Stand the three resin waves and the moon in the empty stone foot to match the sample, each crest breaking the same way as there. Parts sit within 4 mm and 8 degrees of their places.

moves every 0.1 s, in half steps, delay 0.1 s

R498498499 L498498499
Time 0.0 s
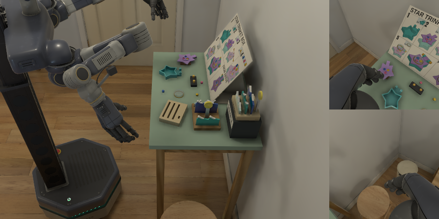C546 R472706432547579538536522410096t515488623i521606624m504606625r487607622l472604602e476664499 L495695590527581447450465421096t515512623i521394624m504394625r487393622l472396602e414687633

B502499496
B506496486
L498500499 B512491471
B518486457
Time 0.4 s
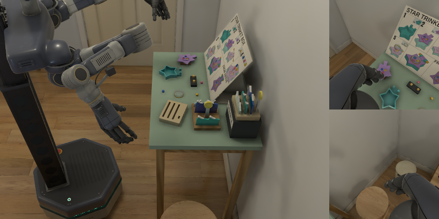C546 R470705428549579536532522408096t515488623i521606624m504606625r487607622l472604602e478665494 L500694584525580446447465423096t515512623i521394624m504394625r487393622l472396602e422687630

R504504495 B523483446
B526480437
B528478431
B529476428
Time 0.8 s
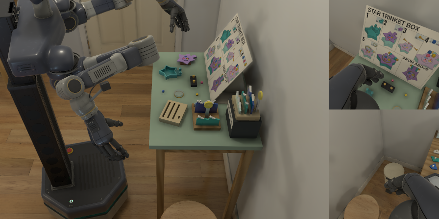C546 R467706409554580528518522404096t515488623i521606624m504606625r487607622l472604602e483665478 L521695559516581443436465432096t515512623i521394624m504394625r487393622l472396602e445687620

B529477427
B528478430
B526480436
B522482445
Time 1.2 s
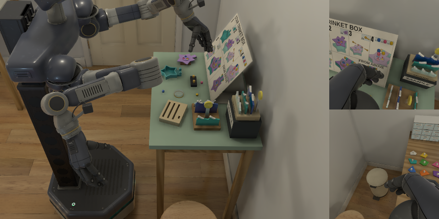C546 R456706386559579516497522403096t515488623i521606624m504606625r487607622l472604602e486664449 L541695520503581441423465447096t515512623i521394624m504394625r487393622l472396602e481687596

B518486456
B513491470
B507495484
hold
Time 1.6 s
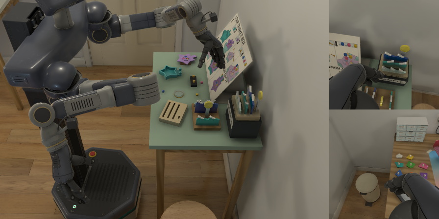C546 R448706373560579509485523404096t515488623i521606624m504606625r487607622l472604602e485664430 L548695497496581441417465457096t515512623i521394624m504394625r487393622l472396602e500687577

hold
hold
hold
hold
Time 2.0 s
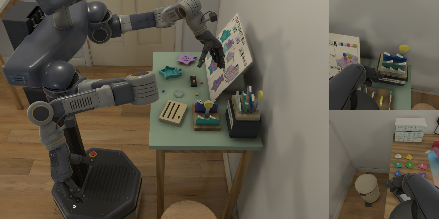C546 R447706374560579509485522404096t515488623i521606624m504606625r487607622l472604602e485664429 L548694497496581441417465457096t515512623i521394624m504394625r487393622l472396602e501687576

hold
hold
hold
hold
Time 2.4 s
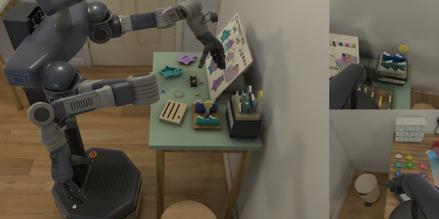C546 R447706374560579509485522404096t515488623i521606624m504606625r487607622l472604602e485664429 L548695497496581441417465457096t515512623i521394624m504394625r487393622l472396602e501687575

Rr500499500
Ri501500500m501500500r500480501l501492504
Ri502500500m502500500r501448487l503463506
Ri502500500r502438457l507439486
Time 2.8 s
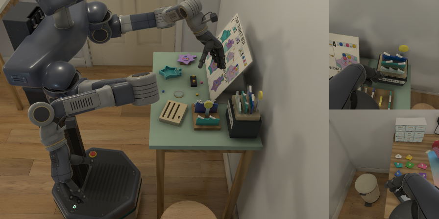C546 R447706374560579509485522404096t515488623i522605624m505606625r488580621l473590608e485664429 L548695497496581441417465457096t515512623i521394624m504394625r487393622l472396602e501687575

Rr502460447l506448460
Rl504475456
Rr501499488l500497475
Rr500500498l501500492
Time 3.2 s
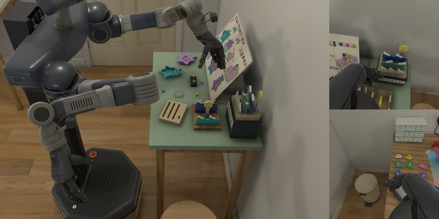C546 R447706374560579509485522404096t515488623i523606624m506606625r490540569l479538567e485664429 L548695497496581441417465457096t515512623i521394624m504394625r487393622l472396602e501687575

Rr500500498l501500498
Rr500500498l500500498 Lr500502500
Rr500500498l500500498 Li501500500m501500500r500520501l501508504
Rr500500498l500500498 Li502500500r501551487l503537506
Rl500500498 Li502500500m502500500r502562457l507561486
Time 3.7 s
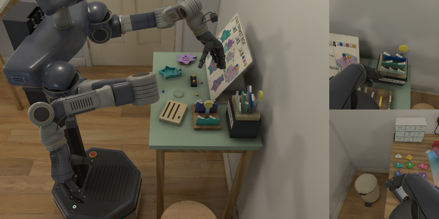C546 R447706374560579509485522404096t515488623i523606624m506606625r490540568l479539562e485664429 L548695497496581441417465457096t515512623i521394624m504394625r487400622l472398603e501687575

Lr502541448l506552460
Ll504525456
Ll501504474
hold
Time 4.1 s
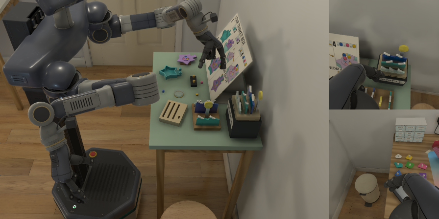C546 R447706374560579509485522404096t515488623i523606624m506606625r490540566l478539560e485664429 L548695497496581441417465457096t515512623i523394624m506394625r490460570l479462567e501687575

R502498501t500504501i500493501m500496500 L497500503t500496501i500507501m500504500r500500497l500499495
R516492497502500501500t500512501i500485501m500488500 L494502519501496498500t500488501i500515501m500512500
R534484493504500501500i501486501m500488500 L491504539503490499500i501514501m500512500
R560474491503500503500t500513500i501489500m500488500 L484506566505484498500t500487500i501511500m500512500
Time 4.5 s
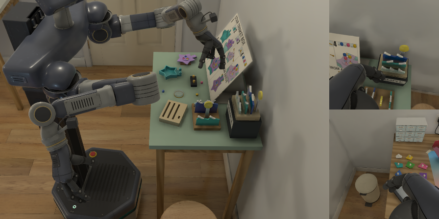C546 R449705373560579510485523404091t515493624i523597626m506601625r490540566l478539560e486665431 L548695498497581441417465456091t515507624i523403626m506399625r490460567l478461560e500688577

R583468492505500504500t500512500i500489500m500488500 L479510588506480496500t500488500i500511500m500512500
R597468499505498504500t500513500i500489500m501488500 L477512600508476496500t500487500i500511500m500512500
R601470507503498503500t500513500i500489500m501488500e511526580 L475512604508476496500t500487500i500511500m500512500e447458594
R602472516501500503500t500511500i500488500m500488500 L474512601508476496500t500489500i500512500m500512500e432442599
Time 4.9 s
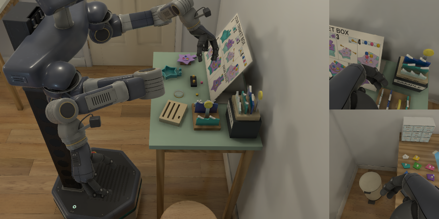C546 R466700372557581513485526405059t515509624i524582626m506585625r490540566l478539560e489671444 L545697516508583445424470443059t515491624i524418626m506415625r490460567l478461560e496691588

R599474525501500503500t500510500i500487500m500488500 L473512605508474496500t500490500i500513500m500512500e432462582
R599480532499500502500t500509500i500487500m500488500 L474512601508474496500t500491500i500513500m500512500e438484565
R599484538499500502500t500509500i500494500m500488500 L477514600510476497500t500491500i500506500m500512500e433480560
R596488546499500502500t500510500i500495500m500494500 L477512598510476497500t500490500i500505500m500505500e431480555
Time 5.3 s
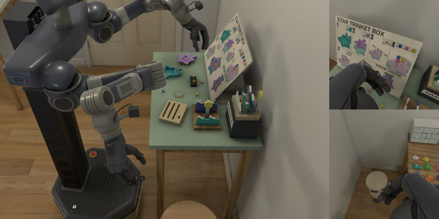C546 R488694377555582514484526405031t515522624i524566626m507570626r490540566l478539560e490677460 L540700538521585452435476428030t515478624i524434626m506431625r490460567l478461560e481682607

R592490552497500501500t500503500 L477510592508476496500t500497500m500502500e436490546
R588492558497500501500t501509498i499492498m500495498r500500499l501500499 L481508569505482498500t501491498i499508498m500506498r500499498l501500499e454502531
R584496563497500501500t500502500i500499500m500498500r500501500 L486506546504488499500t500498500i500501500m500503500r500499500l501500500e473504516
R581500568496498499500t501510497i499495498m500495498r500500499 L493502521t501490497i499505498m500505498r500500499l500500499e489502507
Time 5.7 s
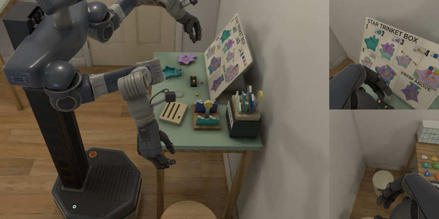C546 R509692388553584512484524404015t515531624i524560625m506562625r490540566l479539560e487683473 L536703558530587461448481417015t515469624i524440625m506438625r490460566l479461559e467680617

R577504573496498499500t502520493i498491497m499490496r500500497l500500498 Lt502480493i498509497m500509496r500500497l500500497e500500500
R571506577496500499500t499498501i500502501m500501501r500500501l500500501 L498498499t499502501i500498501m500499501r500500501l500501500
R566510579496500499500i501506502l500500501 Li501494502r500500501l500500501
R562512585496498499500r500500502 Lr500500502
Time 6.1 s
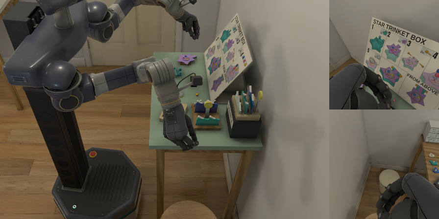C546 R527693404553584510484521404000t516543621i522555624m506555623r490540564l479539558e483691484 L536703561531588463450482416000t516457621i522445624m506445623r490460564l479461558e465680618

R557514587496498499500t500496501 Lt500504501
R551518591496498499500e470528538 Lm500499500
R547520592495498496500e468526538
R542524595495496496500e467528535
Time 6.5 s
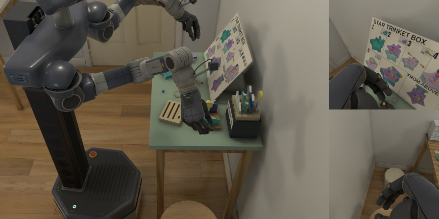C546 R540696423553584507485518403013t515533624i524561626m506561626r490540566l479539560e477698493 L536703561531588463450482416012t515467624i524440626m506440626r490460566l478461559e465680618

R535526594495496496500e466532531
R528530596495498496500e468530527
R524532597495498496500e466530524
R520536598496496494500e464530524
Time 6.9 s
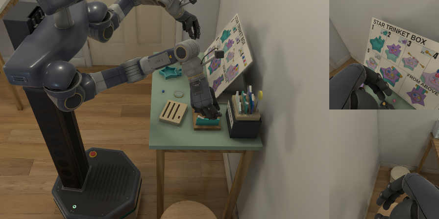C546 R549702445555583505488514402013t515533624i524561626m506561626r490540566l479539560e469704500 L536703561531588463450482416013t515467624i524440626m506439625r490460566l478461559e465680618

R515538598496496494500
R509542598496496494500
R503544596496496494500
R497548596496496494500
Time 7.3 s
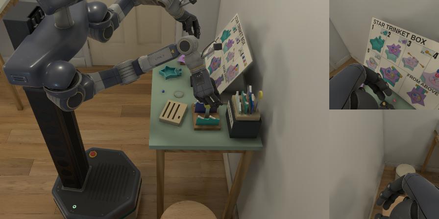C546 R553711467559581503490510401013t515533624i524561626m506561626r490540566l479539560e461711505 L536703561531588463450482416013t515467624i524440626m506439625r490460566l478461559e466680618

R491550594496496494500e461526514
R486554590496496494500e459526514
R480556588496496492500e463528509
R477560585496496492500e463532504
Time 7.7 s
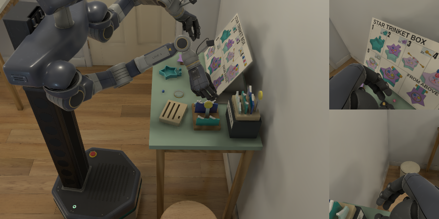C546 R552722488562578501494506400013t515533624i524561626m506561626r490540566l479539560e453718508 L536703561531588463450482416013t515467624i524440626m506439625r490460566l478461559e466680618

R474562582496496492500e466530501
R470568576496494492500e464530500
R465572573496494492500
R461578565496496492500
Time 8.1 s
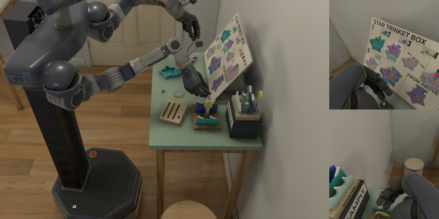C546 R547736506567575501497503400013t515533624i524561626m506561626r490540566l479539560e444725508 L536703561531588463450482416013t515467624i524440626m506439625r490460566l478461559e466680618

R458580555498496495500
R460584543498496495500
R464584532
R474568514
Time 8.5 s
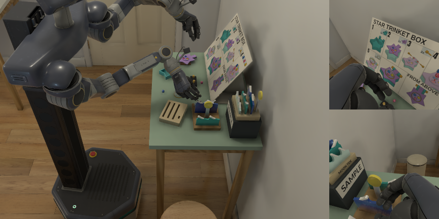C546 R538756520571571500500500400013t515533624i524561626m506561626r490540566l479539560e437734505 L536703561531588463450482416013t515467624i524440626m506439625r490460566l478461559e466680618

R484546503500500500500
R492524497
hold
hold
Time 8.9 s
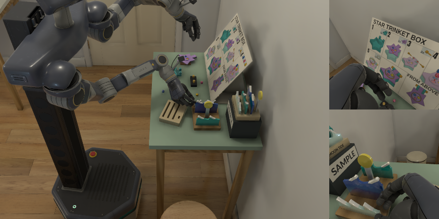C546 R535765521571571500500500400013t515533624i524561626m506561626r490540566l479539560e436736504 L536703561531588463450482416013t515467624i524440626m506439625r490460566l478461559e466680618

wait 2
L497498497
R497496497 L495498496
L495496496
hold
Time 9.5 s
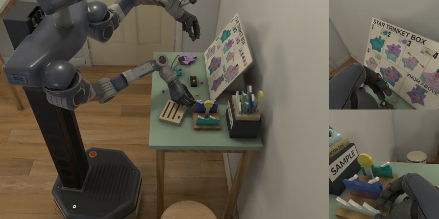C546 R535765521571571500500500400013t515533624i524561626m506561626r490540566l479539560e436736504 L536703561531588463450482416013t515467624i524440626m506439625r490460566l478461559e466680618

hold
hold
R507508498
R517516499501500498500
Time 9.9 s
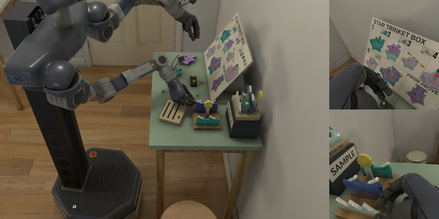C546 R536766521571571500500500400013t515533624i524561626m506561626r490540566l479539560e436736504 L535703561531588463450482416013t515467624i524440626m506439625r490460566l478461559e466680618

R517516499
R513512500t500504500i500495500m500495500
R507506498t500505500i500494500m500494500
Rt500505500i500494500m500494500
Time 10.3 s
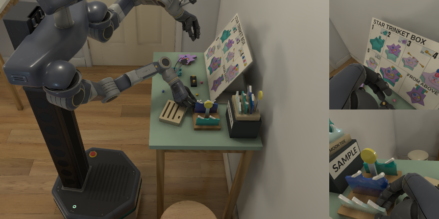C546 R539769521571570500500500400009t515535624i524558626m506558626r490540566l479539560e439735503 L536703561531588463450482416013t515467624i524440626m506439625r490460566l478461559e466680618

Rt500505500i500494499m500499499
Rt501507497i499496498m499496497r500500499l500500499
Rt502515494i498493497m499492496r500500497l500500497
Rt502521491i497491496m499489495l501500497
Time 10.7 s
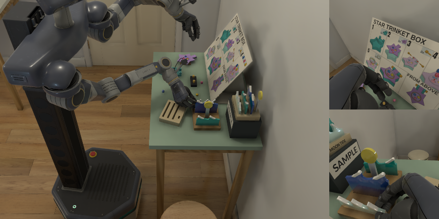C546 R539769521571570500500500400003t515537624i524555625m506556625r490540565l479539559e439735503 L536703561531588463450482416013t515467624i524440626m506439625r490460566l478461559e466680618

R498496499i498490496r500500497e500494506
R498482499r500500497l501501497e497492509
R496468499500498500500e493494508
R484462497500494500500r500500497l500500498
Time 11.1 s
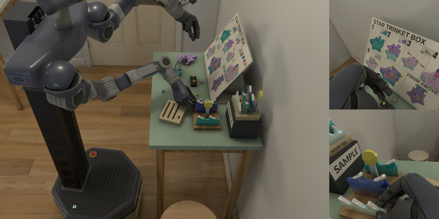C546 R539765521571571501501500400002t515538624i524555625m506555625r490540561l479540555e438734505 L536703561531588463450482416013t515467624i524440626m506439625r490460566l478461559e466680618

R473466493501486503500r500500497l500500498
R460472488501476504500
R451476483501470504500
R450480479502468505500r500501498l500501498
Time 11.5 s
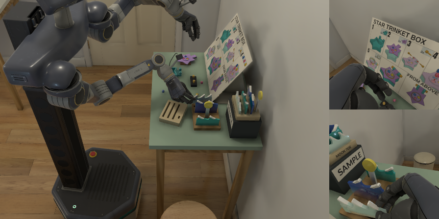C546 R532759520568573513517501402002t515538624i524555625m506555625r490540558l479540553e427742501 L536703561531588463450482416013t515467624i524440626m506439625r490460566l478461559e466680618

R455482478502466507500
R459486478502466507500
R462488476502466505500i497489496m500491496r499501499l500501499
R462490474501466504500
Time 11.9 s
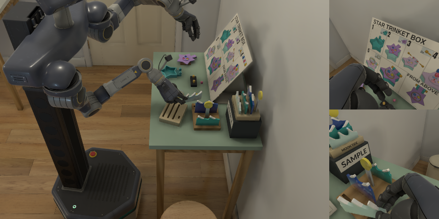C546 R522757516558575531542504409002t515538624i524555625m506555625r490541557l478541551e417750492 L536703561531588463450482416013t515467624i524440626m506439625r490460566l478461559e466680618

R464490475500466506500e490534442
R466492476502466507500r500502500e503536436
R469496474502466507500e505532436
R470500475502466507500
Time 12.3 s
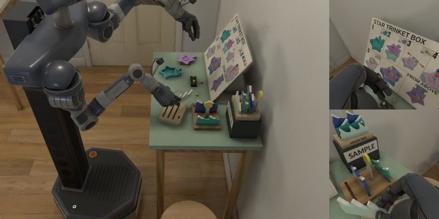C546 R515755512547577543561507421002t515538624i523555626m507555625r490542556l478542551e416756482 L536703561531588463450482416013t515467624i524440626m506439625r490460566l478461559e466680618

R470500477502466507500
R472502476502466505500
R475504475502466505500
R475506475502466507500
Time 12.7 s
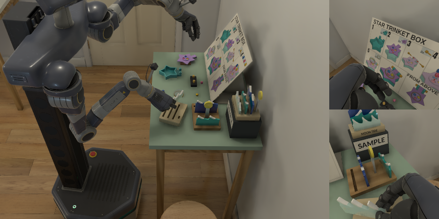C546 R508756507529578555581511442002t515538624i523555626m507555625r490543556l478542551e415762467 L536703561531588463450482416013t515467624i524440626m506439625r490460566l478461559e466680618

R476508477502466507500
R477510480502468505500
R481510483502472505500
R487506487501484503500
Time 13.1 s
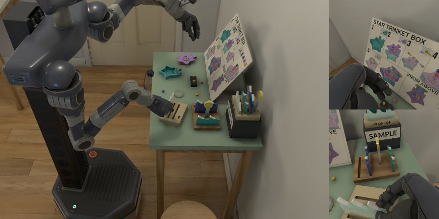C546 R503758503513579560591515460002t515538624i523555626m507555625r490543556l478542551e415763461 L536703561531588463450482416013t515467624i524440626m506439625r490460566l478461559e466680618

hold
hold
hold
hold
hold
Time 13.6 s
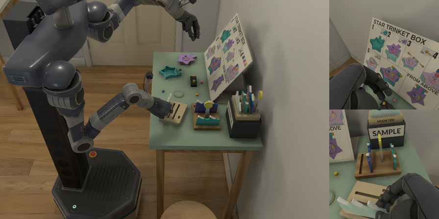C546 R502759502510579561592516465002t515538624i523555626m507555625r490543556l478542551e415763458 L536703561531588463450482416013t515467624i524440626m506439625r490460566l478461559e466680618

R498500499
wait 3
R496502499
R496506499500504500500
R498510499
R499508497502504501500
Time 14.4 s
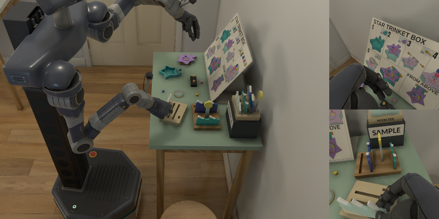C546 R502760502510579561592516463002t515538624i523555626m507555625r490543556l478542551e414763457 L536703561531588463450482416013t515467624i524440626m506439625r490460566l478461559e466680618

R499506497
R498504499500502500500
R498504499500502500500
R496504501499508497500
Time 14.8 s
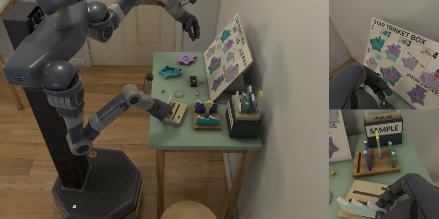C546 R503761502511578561591517461002t515538624i523555626m507555625r490543556l478542551e414764455 L536703561531588463450482416013t515467624i524440626m506439625r490460566l478461559e466680618

R496504501496512492500
R495504502497506484500
R493508502498498480500
R493510502500494481500
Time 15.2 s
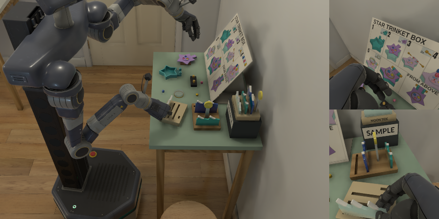C546 R502763503520578559590509457002t515538624i523555626m507555625r490543556l478542551e412764445 L536703561531588463450482416013t515467624i524440626m506439625r490460566l478461559e466680618

R493510502501492484500
R494510500505494485500e491492446
R494510498508496490500e487492458
R496512499508498494500
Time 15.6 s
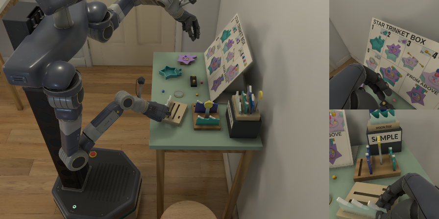C546 R502765503526575560592499461002t515538624i523555626m507555625r490543556l478542551e411763435 L536703561531588463450482416013t515467624i524440626m506439625r490460566l478461559e466680618

R497512497510498495500
R495512496510498495500
R495510496508498496500
R498506495
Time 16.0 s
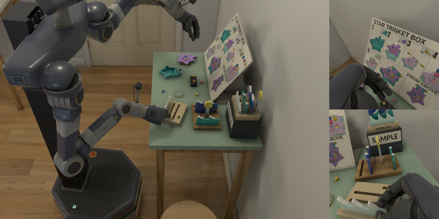C546 R501767503528570566593498462002t515538624i523555626m507555625r490543556l478542551e409760427 L536703561531588463450482416013t515467624i524440626m506439625r490460566l478461559e466680618

R497502497502500501500
hold
R499502497
Rt501515494i499491496m499492496
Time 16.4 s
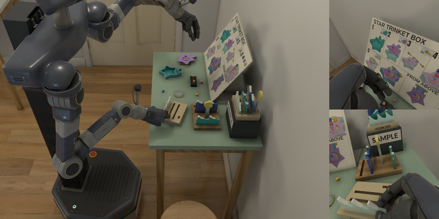C546 R501767502528568568593499462002t515538624i523555626m507555625r490543556l478542551e409760425 L536703561531588463450482416013t515467624i524440626m506439625r490460566l478461559e466680618

Rt500506498i500497499m499497499
R499500497t500499500i500501500m500501500
Rt500498500i499502500m500502500
Rt500497500i500503500m500503500
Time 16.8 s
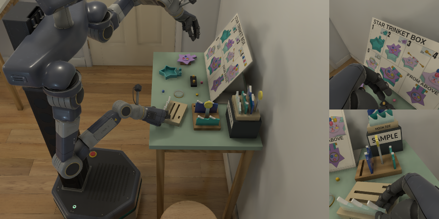C546 R501768502528568567593499462005t516536624i523556626m507557626r490543556l478542551e409760425 L536703561531588463450482416013t515467624i524440626m506439625r490460566l478461559e466680618

Rt500497500i500504500m500504500
R498498499i500504500m500504500
Rt500499500r500500503l500499501
Rr500498506l501498505
